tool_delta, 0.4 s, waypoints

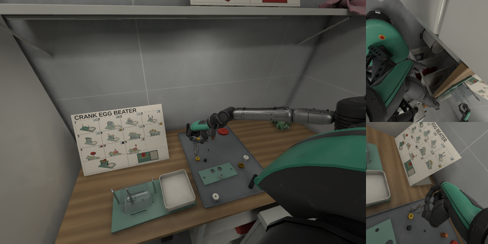R 63 493 512, -5 100 4, -85 -7 52, 0, tips 18 36 106, 21 52 108, 7 44 66, -10 40 59, -21 40 53. L -344 667 11, 55 -18 82, -6 -98 -18, 96, tips 15 12 123, 21 -106 124, 4 -106 125, -13 -107 122, -28 -104 102. Base. Head -34 36. Camera 1502, 0 59 81, 100 0 0

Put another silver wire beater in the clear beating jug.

R596531466500501500500t501511494i499490493m500501496r500501498l500501498 L500500500 B500500500
